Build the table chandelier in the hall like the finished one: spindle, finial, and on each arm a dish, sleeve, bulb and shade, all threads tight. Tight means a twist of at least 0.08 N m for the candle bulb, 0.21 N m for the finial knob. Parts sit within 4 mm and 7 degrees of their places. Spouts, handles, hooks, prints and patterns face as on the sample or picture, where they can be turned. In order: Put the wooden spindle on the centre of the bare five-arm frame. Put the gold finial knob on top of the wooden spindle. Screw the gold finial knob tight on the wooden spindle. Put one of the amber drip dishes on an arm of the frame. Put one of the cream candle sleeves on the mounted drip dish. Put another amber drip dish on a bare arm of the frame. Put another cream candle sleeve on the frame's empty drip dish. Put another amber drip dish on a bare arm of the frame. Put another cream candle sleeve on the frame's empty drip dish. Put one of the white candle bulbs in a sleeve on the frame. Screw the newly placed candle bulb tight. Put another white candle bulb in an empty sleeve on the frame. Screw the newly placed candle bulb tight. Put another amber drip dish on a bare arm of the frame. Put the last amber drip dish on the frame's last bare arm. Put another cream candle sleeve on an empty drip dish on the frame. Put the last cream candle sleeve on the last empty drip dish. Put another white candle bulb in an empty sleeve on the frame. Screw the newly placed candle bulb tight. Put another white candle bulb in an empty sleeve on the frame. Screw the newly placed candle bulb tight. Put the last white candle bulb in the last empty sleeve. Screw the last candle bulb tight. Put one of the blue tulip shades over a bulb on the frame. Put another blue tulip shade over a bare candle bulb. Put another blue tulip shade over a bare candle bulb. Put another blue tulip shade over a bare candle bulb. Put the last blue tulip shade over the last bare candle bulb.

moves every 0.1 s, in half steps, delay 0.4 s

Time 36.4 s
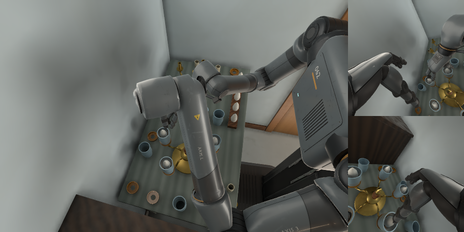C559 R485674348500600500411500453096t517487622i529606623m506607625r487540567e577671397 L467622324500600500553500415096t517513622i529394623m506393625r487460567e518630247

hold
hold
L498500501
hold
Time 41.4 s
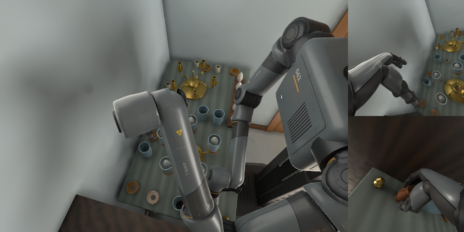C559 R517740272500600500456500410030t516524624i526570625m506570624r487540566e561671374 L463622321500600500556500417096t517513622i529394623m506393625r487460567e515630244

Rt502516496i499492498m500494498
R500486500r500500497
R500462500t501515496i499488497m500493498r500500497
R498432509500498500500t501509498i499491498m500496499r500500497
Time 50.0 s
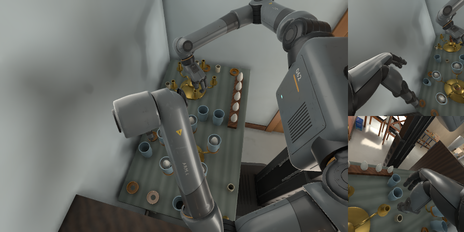C559 R515694405500600501557501418049t517514623i527580624m506579624r487540566e578623448 L463622321500600500556500417096t517513622i529394623m506393625r487460567e515630244

R516484375498512501500
R516486375499512502500
R518486376498512501500
R518490376498512501500
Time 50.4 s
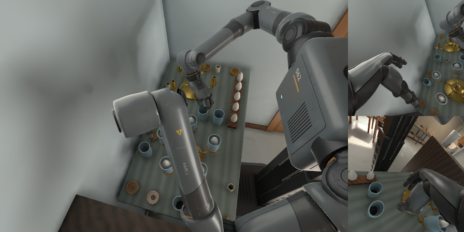C559 R519690377501600501549500413049t517514623i527580624m506579624r487540566e575629445 L463622321500600500556500417096t517513622i529394623m506393625r487460567e515630244

R516496375498512501500
R516502375498512501500
R516512377501510502500
R516534383501510502500
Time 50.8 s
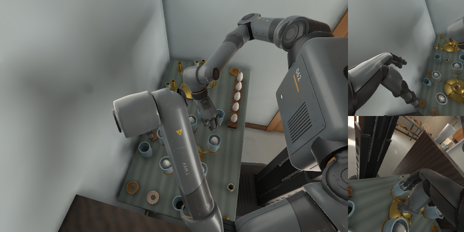C559 R523687346501600500540500408049t517514623i527580624m506579624r487540566e566639438 L463622321500600500556500417096t517513622i529394623m506393625r487460567e515630244

R516554389498510501500
R517566395498510501500
R516572397499510502500
R514574398499510502500
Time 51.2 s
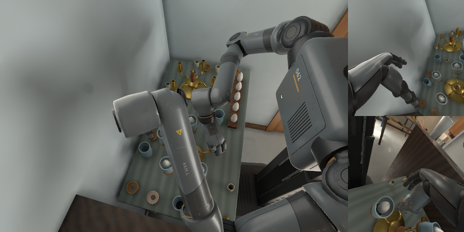C559 R527692320501600501532501405049t517514623i527580624m506579624r487540566e556651423 L463622321500600500556500417096t517513622i529394623m506393625r487460567e515630244

R514574398498510501500
R514576396500510500500
R514576396501510502500
R515574400499510502500
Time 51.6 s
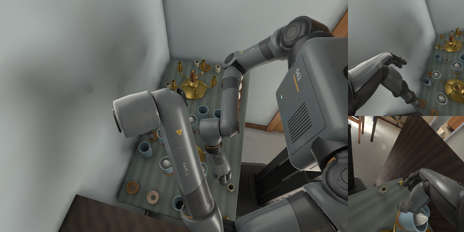C559 R530707297501600500525500403049t517514623i527580624m506579624r487540566e553661404 L463622321500600500556500417096t517513622i529394623m506393625r487460567e515630244

R514572404499510502500
R511566424499508502500
R508556450
R503544474
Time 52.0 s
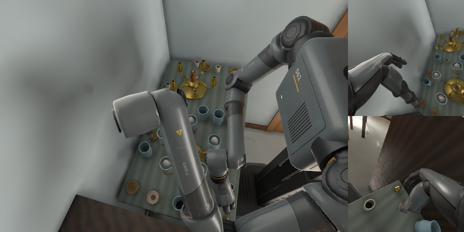C559 R533721276501600500519500402049t517514623i527580624m506579624r487540566e554667384 L463622321500600500556500417096t517513622i529394623m506393625r487460567e515630244

R499530490500502500500e498498486
R499518498e491494498
R500508500e490494501
Re493496504
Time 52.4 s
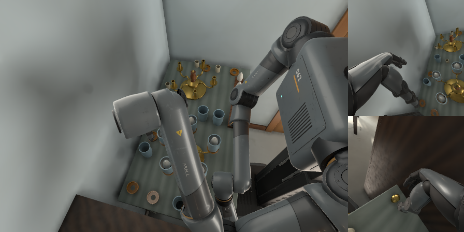C559 R535732263500600500516500401049t517514623i527580624m506579624r487540566e556668370 L463622320500600500556500417096t517513622i529394623m506393625r487460567e515630244

hold
hold
hold
R501524502t500502500i500499500m500499500e499498496
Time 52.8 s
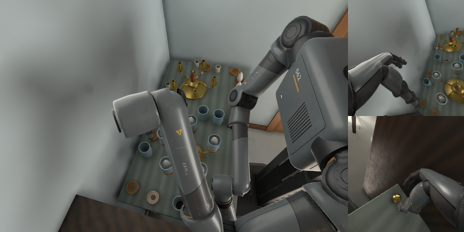C559 R535735263500600500515500401049t517514623i527580624m506579624r487540566e554667369 L463622321500600500556500417096t517513622i529394623m506393625r487460567e515630244

R501548504t500508500i500496500m500497500r500500499e488490493
R499552504t500502500i500499500m500499500r500501500e481486491
R499544502t500508499i500496500m500496499r500501499e482486489
R498532501t500498500i500499500m500499500r500500501e485488490
R500518500e490492495
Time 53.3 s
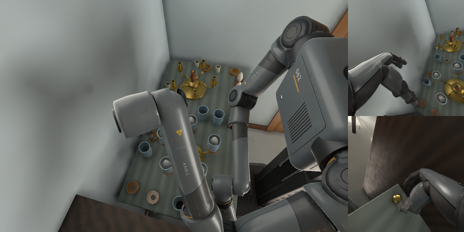C559 R536740263500600500515500401046t517516623i526578624m506578624r487540566e553666368 L463621321500600500556500417096t517513622i529394623m506393625r487460567e515630244

Ri500501500m500501501e496498499
hold
Rm500501500
Ri500502500
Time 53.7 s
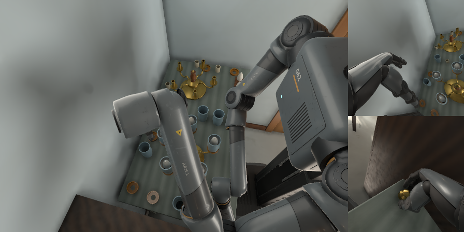C559 R535747263500600500515500401041t517518623i526576624m506576624r487540567e550664366 L463622321500600500556500417096t517513622i529394623m506393625r487460567e515630244

hold
hold
Rt500506500i500495500m500495500
Rt500511500i499489500m500489500
R500502500501500502500t500511500i499489500m500488500
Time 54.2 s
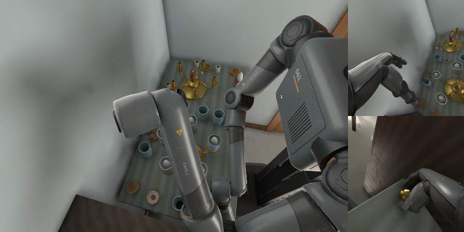C559 R536747263500600500515500401044t517517623i526577624m506577624r487540567e550664366 L463622321500600500556500417096t517513622i529394623m506393625r487460567e515630244

Rt500510500i499489500m500488500
Rt500497500i499490500m500495500
Ri500501500
Rt501506499i500499499m500499499r500500499
Rt501514497i500496498m500496498r500500497
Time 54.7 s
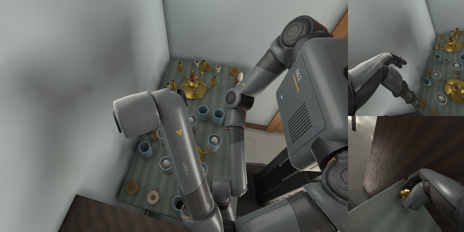C559 R536747263500600500515500401021t517527624i525567625m506563625r487540567e550664366 L463622321500600500556500417096t517513622i529394623m506393625r487460567e515630244

R499502502500500500500t501518496i499492498m500494497
Rt501514496m500493497r500500497
R497488505i499490497r500500497e488492510
R497464511m500493497r500500497e476488526
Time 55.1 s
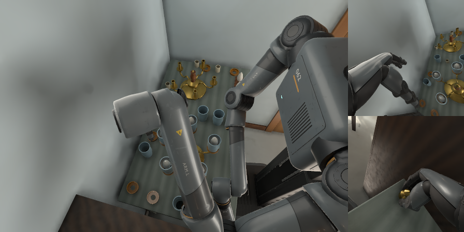C559 R536747263500600500515500401020t517527623i525566625m506562624r487540566e550664366 L463622321500600500556500417096t517513622i529394623m506393625r487460567e515630244

R496438530500498500500r500500497e470486555
R493422562500494500500i499492498r500500497
R488414587500492500500
R487414598500490500500r500501498
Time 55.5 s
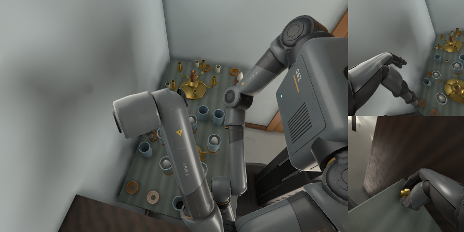C559 R535742265500600500515500401019t517528623i525565624m506561624r487540561e547662369 L463622320500600500556500417096t517513622i529394623m506393625r487460567e515630244

R487418600501490498500
R485418600501490498500
R485416600500490500500i499491498m500494498r500501499
R488418601502490499500
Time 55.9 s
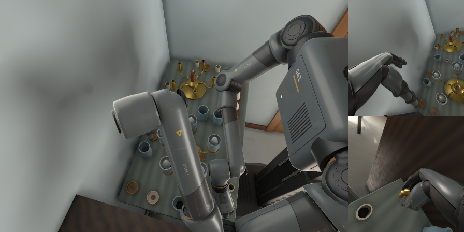C559 R532724284499600499521500402019t517528623i525565625m506561624r487541558e540657390 L463622321500600500556500417096t517513622i529394623m506393625r487460567e515630244

R488418601501490498500
R486416602501490498500
R484420603501490498500
R485424604501490498500
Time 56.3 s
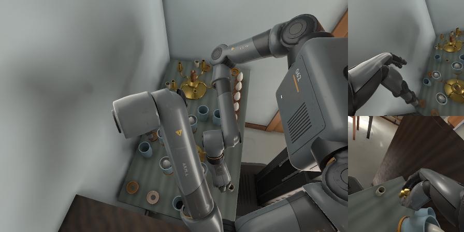C559 R530708304499600500527500404019t517528623i525565625m506561624r487542557e538643413 L463622321500600500556500417096t517513622i529394623m506393625r487460567e515630244

R485442613502490499500
R485468621502488499500
R484490630501488498500
R482502630499488498500
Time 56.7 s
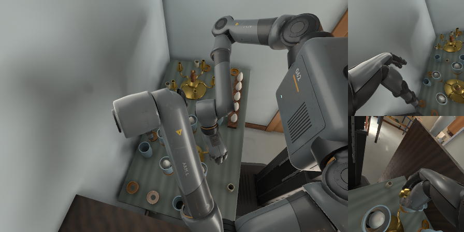C559 R526689329499600500535500406019t516528623i525565625m506561624r487542557e543624431 L463622321500600500556500417096t517513622i529394623m506393625r487460567e515630244

R480508633499488498500
R482508630501488498500
R482508630502488499500e542460517
R482510630502488499500e532466511
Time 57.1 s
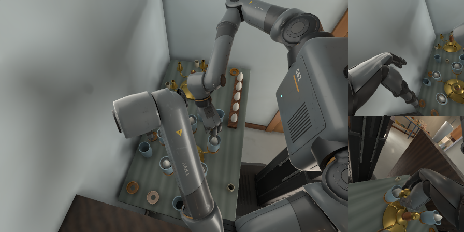C559 R522688357499600499543500410019t516528623i525565625m506561624r487542557e557611444 L463622321500600500556500417096t517513622i529394623m506393625r487460567e515630244

R482510630502488499500
R482510632500488500500
R482508630499488498500
R482508630502488499500
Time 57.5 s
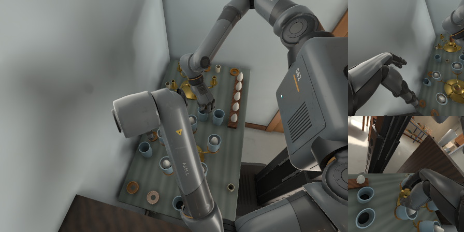C559 R518690386500600500551500414019t516528623i525565625m506561624r487542557e567602448 L463622321500600500556500417096t517513622i529394623m506393625r487460567e515630244

R484510630502488499500
R483510628502488499500
R482510626502488499500e480512495
R482510626502488499500
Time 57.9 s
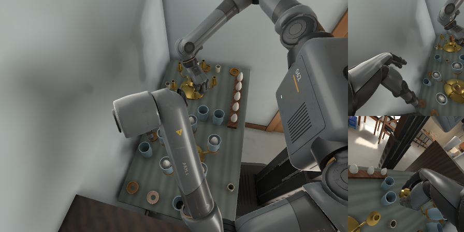C559 R514692411500600499558500418019t516528623i525565625m506561624r487542557e571601449 L463622321500600500556500417096t517513622i529394623m506393625r487460567e515630244

R484516609502490499500
R488528581502492499500
R493532548
R497528520502498501500t503514497i499491497r500501499
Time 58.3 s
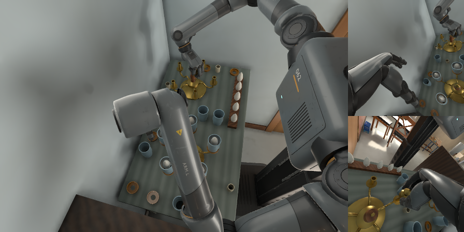C559 R510694442500600499565499424019t516528623i525565625m506561624r487542557e567604448 L463622321500600500556500417096t517513622i529394623m506393625r487460567e515630244

R499520504
R500512500
hold
R500502500
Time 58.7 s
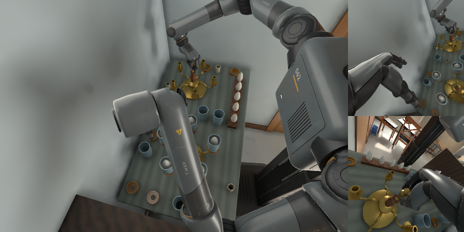C559 R508701451500600499568500426019t517528623i525565625m506561624r486543556e563610446 L463622321500600500556500417096t517513622i529394623m506393625r487460567e515630244

hold
hold
hold
hold
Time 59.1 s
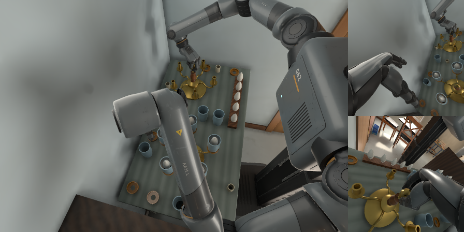C559 R508702451500600500568500426019t518528623i525565625m506561624r486543556e562611446 L463622321500600500556500417096t517513622i529394623m506393625r487460567e515630244

Re511518501
Re517532501
Re516534499
Rt501514496m500495498e514534498
Re513538496
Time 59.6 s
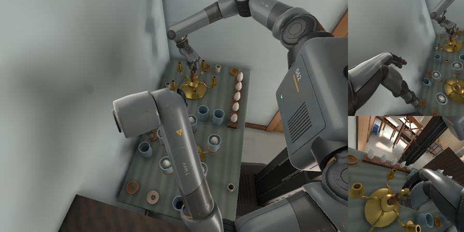C559 R508702451500600500568500426019t518528623i525565625m506561624r486543556e563613446 L463622321500600500556500417096t517513622i529394623m506393625r487460567e515630244

Re513540494
Re512542492
R499500498500498500500e509544489
Re508544485
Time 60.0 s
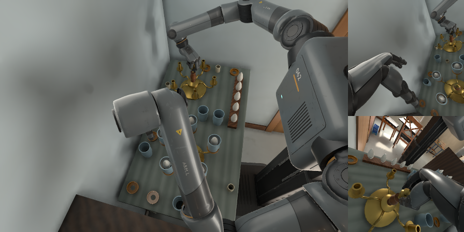C559 R508702451500600500568500426019t517528623i525565625m506561624r486543556e567620446 L463622321500600500556500417096t517513622i529394623m506393625r487460567e515630244

Re506538486
hold
hold
hold
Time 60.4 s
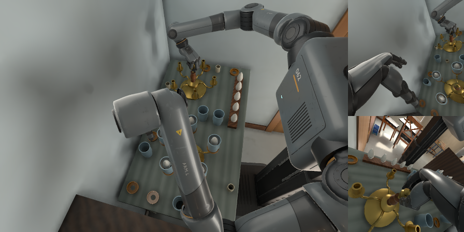C559 R508702451499600500568500427019t517528623i525565625m506561624r486543556e569630443 L463622321500600500556500417096t517513622i529394623m506393625r487460567e515630244

R500504500500500494500
R500510500501500489500
R499514498502500491500e480498495
R498512499e487492500
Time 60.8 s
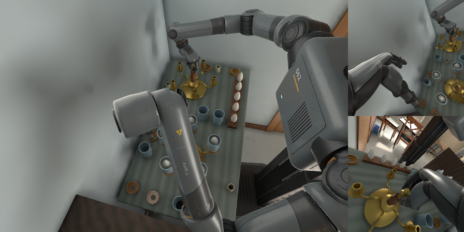C559 R508702451500600500568500427019t517528623i525565625m506561624r486543556e569632442 L463622321500600500556500417096t517513622i529394623m506393625r487460567e515630244

R500510500e494490502
R502512499e496494499
R502512501e496496499
R500508500e496496501
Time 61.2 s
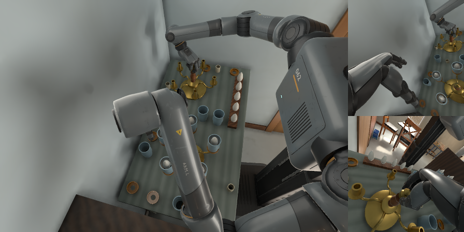C559 R508705451505600501568497427019t517528623i525565625m506561624r486543556e565632441 L463622321500600500556500417096t517513622i529394623m506393625r487460567e515630244

R500504500e499496502
hold
hold
hold
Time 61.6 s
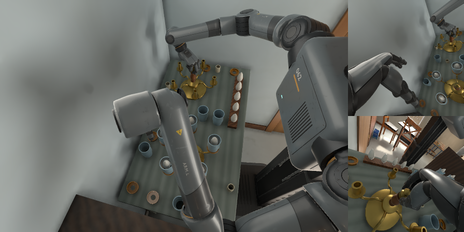C559 R508707451505600501568497427019t517528623i525565625m506561624r486543556e564631441 L463622321500600500556500417096t517513622i529394623m506393625r487460567e515630244

R501500502500524500500
R502500501500550500500t501515496i499490497
R502500501501572502500
R502500501501586502500
R504500501498592501500
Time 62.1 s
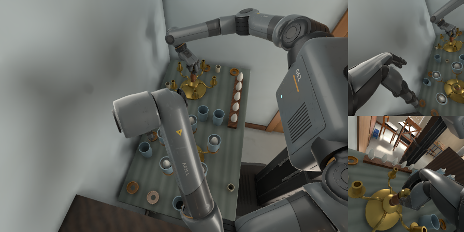C559 R508707451505600501566497425019t517528623i525565625m506561624r486543556e565631441 L463622321500600500556500417096t517513622i529394623m506393625r487460567e515630244

R504502501498596501500e581480520
R504502499501596502500t505515496i499491497m500494498
R504500499501590502500
R506500498498578501500
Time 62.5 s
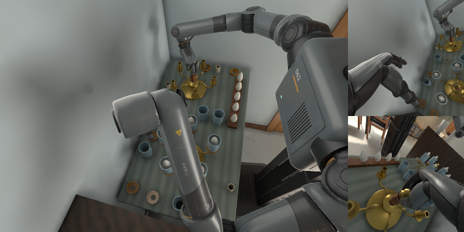C559 R508707451504600498506497400018t515528623i525564624m506562624r486543556e576630445 L463622321500600500556500417096t517513622i529394623m506393625r487460567e515630244

R506500498498560501500e550462508
R505500496498534501500
hold
hold
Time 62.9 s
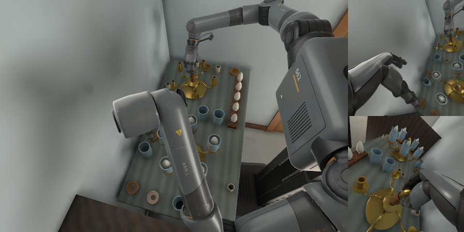C559 R508707451502600495443497418019t515528623i525564624m506562624r486543556e594623449 L463622321500600500556500417096t517513622i529394623m506393625r487460567e515630244

Rt503511497i499493498m500495498
Rt501504499i500498499m500498499
Rt500499500i500501500m500501500
Rt500499500i500501500m500501500
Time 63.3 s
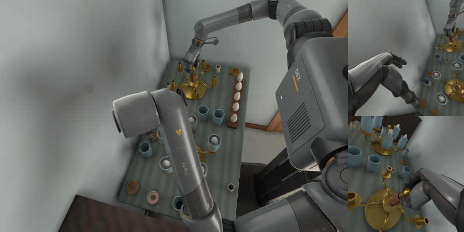C559 R508707451501600495431497427020t515527623i525565624m506562624r486543556e597620449 L463622321500600500556500417096t517513622i529394623m506393625r487460567e515630244

Rt500498500i500501500m500502500
R503502497t500498500i500502500m500502500
Rt501495500i501505500m500507500r500499502
Rm500509500r500499505
Rt501497500r500499505
Rm500502500r500499505
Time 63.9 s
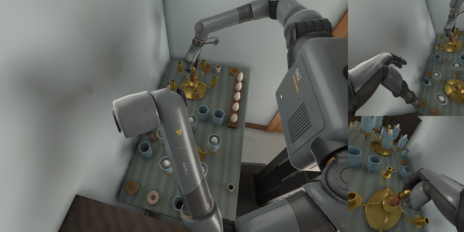C559 R509707451501600494431497427025t515525623i525568624m506566625r486543556e597620449 L463622321500600500556500417096t517513622i529394623m506393625r487460567e515630244

Rr500499505
Rr500499505
Rm500499500
hold
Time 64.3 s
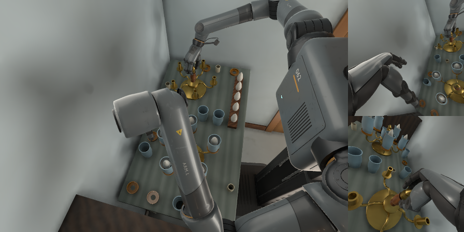C559 R509707451501600494431497427035t516522623i526572624m506573625r487541562e597620449 L463622321500600500556500417096t517513622i529394623m506393625r487460567e515630244

hold
Re507512496
Re519542486
Re522566477
Re520580467
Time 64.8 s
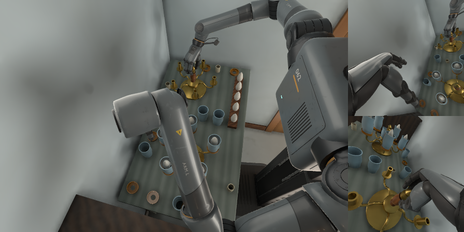C559 R509707451501600494432497427034t516521623i526572624m506572625r487540567e597620449 L463622321500600500556500417096t517513622i529394623m506393625r487460567e515630244

R499500498e514580461
R499500498e504578457
Re496578451
Re487576448
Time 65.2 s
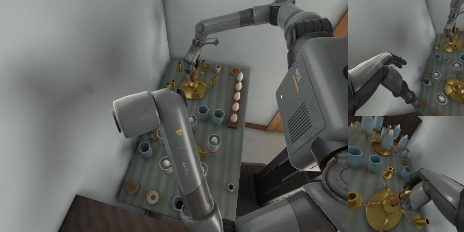C559 R509707451501600494432496427034t516521623i526572624m506572625r487540567e601633444 L463622321500600500556500417096t517513622i529394623m506393625r487460567e515630244

Re477572444
Re468566441
Re459560437
Re451550437
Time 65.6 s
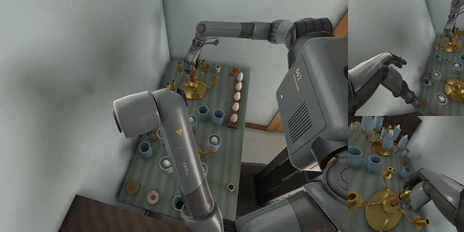C559 R509707451501600494431496427034t516521623i526572624m506572625r487540567e600650434 L463622321500600500556500417096t517513622i529394623m506393625r487460567e515630244

Re444544437
Re439536441
Re436526444
Re453512461
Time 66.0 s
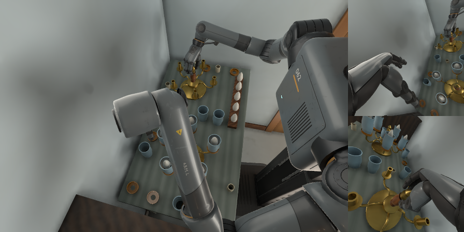C559 R509707451500600494431496427034t516521623i526572624m506572625r487540567e592663420 L463621321500600500556500417096t517513622i529394623m506393625r487460567e515630244

hold
hold
hold
R498498501507498502500
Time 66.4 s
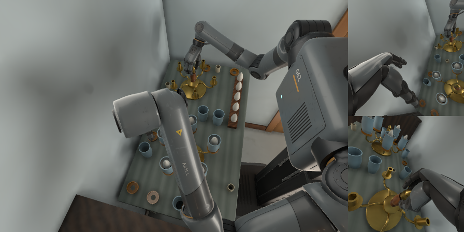C559 R509707451501600494431496428034t516521623i526572624m506572625r487540567e580669409 L463622321500600500556500417096t517513622i529394623m506393625r487460567e515630244

R496496501511494503500
R498496499507490502500
R498498501502484499500e506490521
R498500501502466499500e513476550
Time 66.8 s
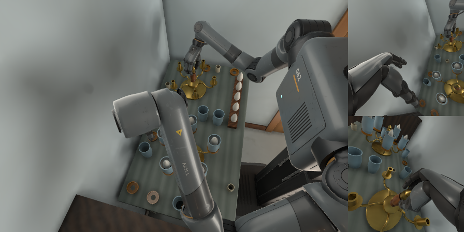C559 R509707451501600495432497427034t516521623i526572624m506572625r487540567e580669408 L463622321500600500556500417096t517513622i529394623m506393625r487460567e515630244

R501500502500448500500e515460573
R500500500500428500500e506436592
R500500500500412500500e489418597
R500500500500404500500e469408586
